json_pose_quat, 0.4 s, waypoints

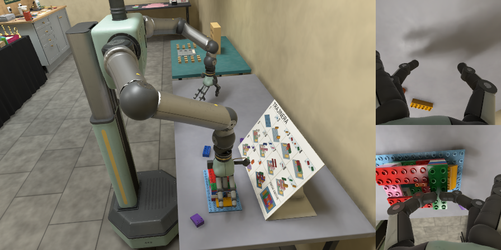R 410 -487 827, 0 -1 -100, 0 -100 1, 3, tips 0 -12 125, 23 100 132, 0 9 126, -23 99 132. L 475 260 819, 0 1 -100, 92 39 0, 76, tips 0 48 145, 23 -102 129, 0 -46 146, -23 -101 131. Base. Camera 272 -1119 1558, 3 82 -57, 100 -7 -6
{"right": {"position": [0.410, -0.487, 0.827], "rotation": [0.003, 1.000, -0.002, 0.002], "gripper": 0.003, "thumb": [0.000, -0.012, 0.125], "index": [0.023, 0.100, 0.132], "middle": [0.000, 0.009, 0.126], "ring": [-0.023, 0.099, 0.132]}, "left": {"position": [0.475, 0.260, 0.819], "rotation": [0.001, -0.550, -0.835, -0.003], "gripper": 0.076, "thumb": [0.000, 0.048, 0.145], "index": [0.023, -0.102, 0.129], "middle": [0.000, -0.046, 0.146], "ring": [-0.023, -0.101, 0.131]}, "base": [0.000, 0.000, 0.000]}

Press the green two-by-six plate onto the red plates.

{"right": {"position": [0.412, -0.489, 0.840], "rotation": [0.003, 1.000, -0.003, 0.001], "gripper": 0.009, "thumb": [0.000, -0.016, 0.129], "index": [0.023, 0.102, 0.130], "middle": [0.000, 0.014, 0.130], "ring": [-0.023, 0.102, 0.130]}, "left": {"position": [0.476, 0.259, 0.820], "index": [0.023, -0.102, 0.130], "middle": [0.000, -0.047, 0.146], "ring": [-0.023, -0.104, 0.128]}}
